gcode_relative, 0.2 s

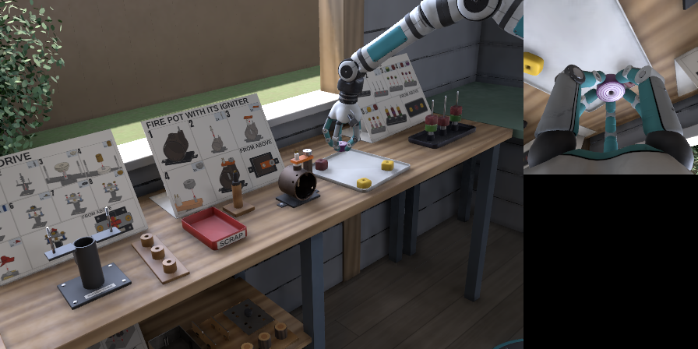R 766 -19 104, 16 0 -99, 96 -24 15, 39, tips 0 -27 146, 26 -9 146, 16 23 146, -16 23 146, -27 -9 146. Base. Camera 47 1325 665, 57 -72 -40, -80 -59 -7

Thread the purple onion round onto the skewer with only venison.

G91 G1 X-14.3 Y-38.6 Z32.4 A0.0 B0.1 C-3.4 S24.3
